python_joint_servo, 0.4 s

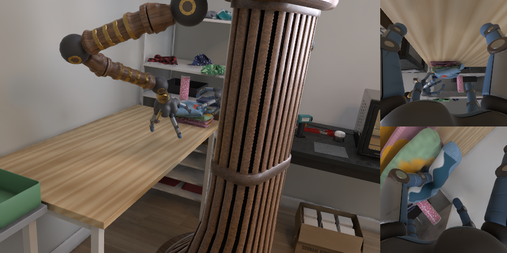R joints 97 80 -142 107 62 17 -4, 548 -457 914, 80 40 -44, 40 20 90, 79, tips 0 -50 179, 146 0 158, 0 49 179, -145 0 158. L joints 38 69 -132 125 13 -42 8, 436 -83 899, 24 -60 -77, 47 76 -44, 195, tips 0 110 179, 110 0 179, 0 -110 179, -110 0 179. Torso joints 477. Base. Camera -718 1112 1427, 62 -72 -32, -74 -67 9
right.servo_j([1.691, 1.389, -2.475, 1.866, 1.088, 0.299, -0.077])
right.gripper.move(0.079)
right.move_thumb(0.000, -0.050, 0.179)
right.move_index(0.146, 0.000, 0.158)
right.move_middle(0.000, 0.049, 0.179)
right.move_ring(-0.145, 0.000, 0.158)
left.servo_j([0.657, 1.213, -2.312, 2.190, 0.229, -0.741, 0.140])
left.gripper.move(0.195)
left.move_thumb(0.000, 0.110, 0.179)
left.move_index(0.110, 0.000, 0.179)
left.move_middle(0.000, -0.110, 0.179)
left.move_ring(-0.110, 0.000, 0.179)
torso.move(0.477)
base.move(0.000, 0.000, 0.000)

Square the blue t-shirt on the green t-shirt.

right.servo_j([1.695, 1.390, -2.472, 1.870, 1.092, 0.278, -0.083])
right.gripper.move(0.067)
right.move_thumb(0.000, -0.043, 0.179)
right.move_index(0.146, 0.000, 0.157)
right.move_middle(0.000, 0.042, 0.179)
right.move_ring(-0.146, 0.000, 0.157)
left.move_thumb(0.000, 0.111, 0.179)
